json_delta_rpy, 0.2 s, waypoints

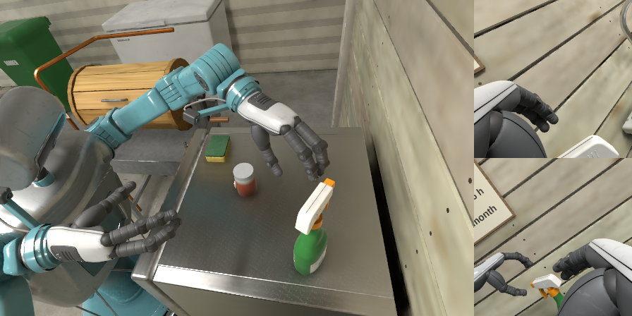R 530 -87 283, 49 85 -18, 87 -49 8, 96, tips 15 -12 123, 21 106 124, 4 106 125. L 748 4 266, 36 -36 -86, -75 44 -50, 65, tips 15 -7 125, 21 -87 126, 4 -87 125. Camera 764 -279 599, -25 66 -71, 97 19 -16

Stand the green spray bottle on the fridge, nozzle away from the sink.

{"right": {"position": {"x": 0.2, "y": -0.2, "z": -0.2}}, "left": {"position": {"x": 17.4, "y": -17.1, "z": -14.0}, "rotation": {"roll": -0.2, "pitch": 0.5, "yaw": -1.5}, "grip": 0.60, "thumb": {"thumb_x": 0.0, "thumb_y": -4.5, "thumb_z": 0.0}, "index": {"index_x": 0.0, "index_y": 3.0, "index_z": 0.0}, "middle": {"middle_x": 0.0, "middle_y": 5.0, "middle_z": 0.0}}}
